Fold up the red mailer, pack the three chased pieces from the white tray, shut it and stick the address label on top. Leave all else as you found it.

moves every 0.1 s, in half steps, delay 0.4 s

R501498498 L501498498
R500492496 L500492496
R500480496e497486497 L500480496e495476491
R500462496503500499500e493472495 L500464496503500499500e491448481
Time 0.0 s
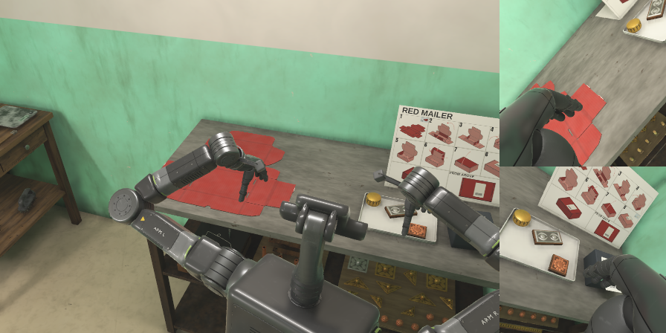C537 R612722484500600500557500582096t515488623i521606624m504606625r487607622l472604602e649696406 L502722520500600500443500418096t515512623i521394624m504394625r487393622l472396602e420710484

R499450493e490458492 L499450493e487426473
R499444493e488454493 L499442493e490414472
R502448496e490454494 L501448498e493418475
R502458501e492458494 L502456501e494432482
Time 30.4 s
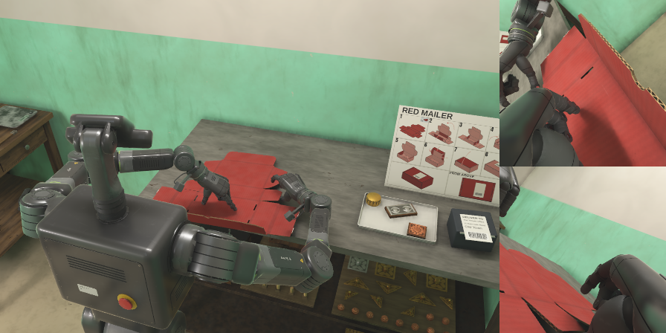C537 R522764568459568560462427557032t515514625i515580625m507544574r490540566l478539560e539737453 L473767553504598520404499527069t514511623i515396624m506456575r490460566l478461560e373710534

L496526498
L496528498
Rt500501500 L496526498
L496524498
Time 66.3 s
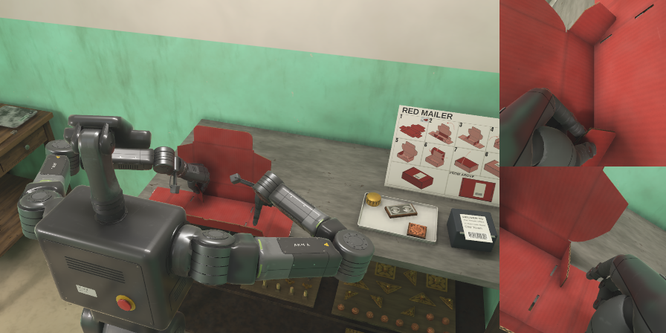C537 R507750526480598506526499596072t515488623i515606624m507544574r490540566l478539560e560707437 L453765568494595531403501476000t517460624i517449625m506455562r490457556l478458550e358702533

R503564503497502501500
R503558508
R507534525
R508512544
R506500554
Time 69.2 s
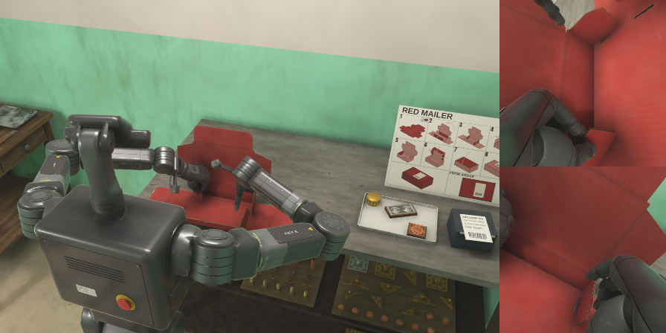C537 R493750543480598506527500596072t516487623i516604624m507544574r490540566l478539560e550712459 L453765568494595531403501476000t517460624i517449625m506455562r490457556l478458550e358702533

R560488438518504492500t500508501i499492501
R572488424523504492500t500511501i500488501
R569492422523504490500t500511500i500490500
R553504429527506487500t500505500i500496500
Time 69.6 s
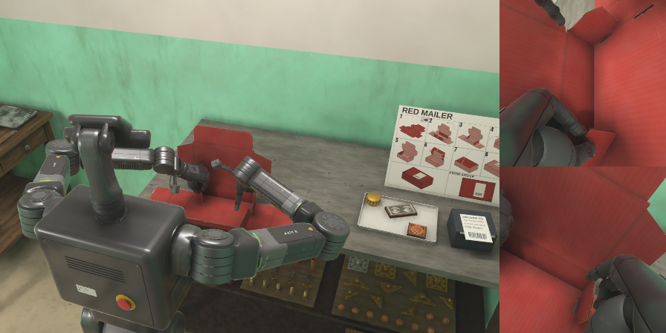C537 R493750543480598506527500596072t515487623i516604624m507544574r490540566l478539560e550712459 L453765568494595531403501476000t517460624i517449625m506455562r490457556l478458550e358702533

R536518439529506486500t500503500
R519530449530504484500t500506501i500494501m500500499l500500499
R510538454530504484500t500503500i500499500m499500500
R508540460529504486500t500506500i500496500e495514455
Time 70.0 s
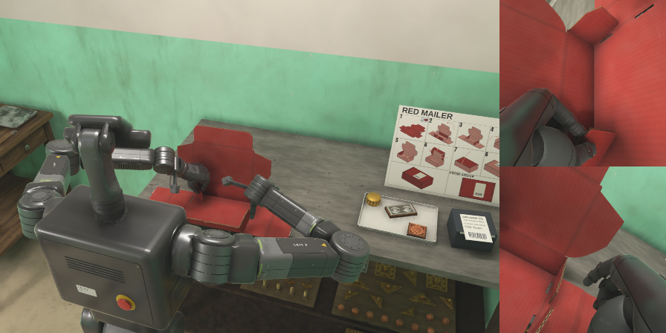C537 R507748529487597522530483594055t516498624i515592626m507544574r490540566l478539560e559710437 L453765568494595531403501476000t517460624i517449625m506455562r490457556l478458550e358702533

R508540460532506485500t500511500i501491500m500500497r500500497l501501498e494516461
R506540464532504485500t500499500i500502500m500500501r499500500l501500500
R505544467533502488500m500500501r500500501
R503554477533500488500r500500502
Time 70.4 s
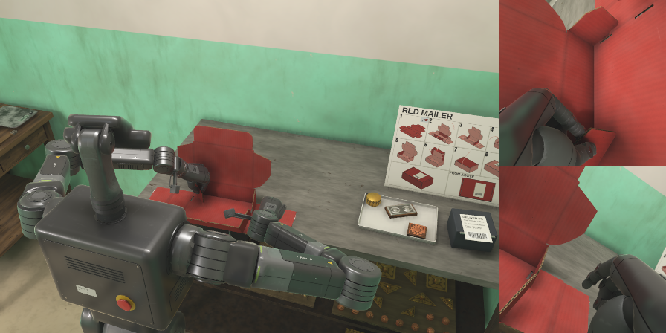C537 R512753517499590543530459586047t516504625i515588626m506544574r490540566l478539559e561711419 L453765568494595531403501476000t517460624i517449625m506455562r490457556l478458550e358702533

R500560485534498490500i500502499l500500501
R499562491534496490500
R500564494534494490500
R502568496534492492500
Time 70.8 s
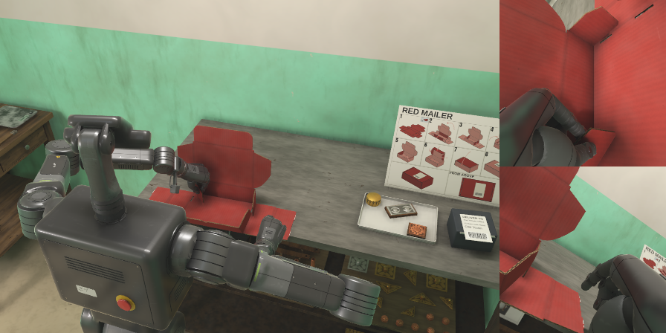C537 R514762509509577563527437573044t515506625i515588626m506544574r490540565l479539559e559715411 L453765568494595531403501476000t517460624i517449625m506455562r490457556l478458550e358702533

R502570501532486496500e472552521
R506570507528480496500
R509562510522476498500
R508540508512484498500
